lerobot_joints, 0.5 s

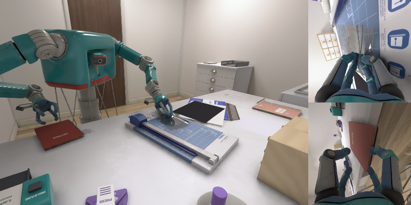R joints -46 54 -81 130 -101 -99 -18, 6 -316 47, 81 -41 -41, 7 76 -64, 60, tips 0 -36 123, 37 0 123, 0 37 123, -36 0 123. L joints 69 13 -86 68 -164 26 -67, 562 -122 34, 58 -62 -53, -78 -21 -60, 1, tips 0 5 123, 8 0 124, 0 -9 126, -4 0 123. Torso joints 403. Camera 656 -879 376, -21 92 -34, 97 23 1
{"right_j1.pos": -46.2, "right_j2.pos": 53.7, "right_j3.pos": -81.0, "right_j4.pos": 129.8, "right_j5.pos": -101.0, "right_j6.pos": -99.0, "right_j7.pos": -18.2, "right_grip.pos": 47, "right_thumb_x.pos": 0.0, "right_thumb_y.pos": -36.3, "right_thumb_z.pos": 123.1, "right_index_x.pos": 36.7, "right_index_y.pos": 0.0, "right_index_z.pos": 123.1, "right_middle_x.pos": 0.0, "right_middle_y.pos": 36.7, "right_middle_z.pos": 123.0, "right_ring_x.pos": -36.5, "right_ring_y.pos": 0.0, "right_ring_z.pos": 123.3, "left_j1.pos": 69.4, "left_j2.pos": 12.5, "left_j3.pos": -86.1, "left_j4.pos": 68.3, "left_j5.pos": -164.2, "left_j6.pos": 25.8, "left_j7.pos": -67.3, "left_grip.pos": 0, "left_thumb_x.pos": 0.0, "left_thumb_y.pos": 5.2, "left_thumb_z.pos": 123.2, "left_index_x.pos": 8.2, "left_index_y.pos": 0.0, "left_index_z.pos": 123.9, "left_middle_x.pos": 0.0, "left_middle_y.pos": -8.7, "left_middle_z.pos": 125.6, "left_ring_x.pos": -4.5, "left_ring_y.pos": 0.0, "left_ring_z.pos": 123.1, "t1.pos": 402.6}

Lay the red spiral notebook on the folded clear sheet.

{"right_j1.pos": -41.7, "right_j2.pos": 51.6, "right_j3.pos": -78.4, "right_j4.pos": 124.7, "right_j5.pos": -94.3, "right_j6.pos": -98.1, "right_j7.pos": -15.1, "right_grip.pos": 48, "right_thumb_x.pos": 0.0, "right_thumb_y.pos": -36.6, "right_thumb_z.pos": 123.1, "right_index_x.pos": 37.1, "right_index_y.pos": 0.0, "right_index_z.pos": 123.2, "right_middle_x.pos": 0.0, "right_middle_y.pos": 37.0, "right_middle_z.pos": 123.1, "right_ring_x.pos": -37.2, "right_ring_y.pos": 0.0, "right_ring_z.pos": 123.0, "left_j1.pos": 69.2, "left_j2.pos": 12.4, "left_j3.pos": -86.1, "left_j4.pos": 67.8, "left_j5.pos": -164.1, "left_j6.pos": 25.7, "left_j7.pos": -67.3, "left_grip.pos": 0, "left_thumb_x.pos": 0.0, "left_thumb_y.pos": -29.0, "left_thumb_z.pos": 90.6, "left_index_x.pos": -36.1, "left_index_y.pos": 0.0, "left_index_z.pos": 71.5, "left_middle_x.pos": 0.0, "left_middle_y.pos": 37.6, "left_middle_z.pos": 66.8, "left_ring_x.pos": 36.6, "left_ring_y.pos": 0.0, "left_ring_z.pos": 70.0, "t1.pos": 403.2}
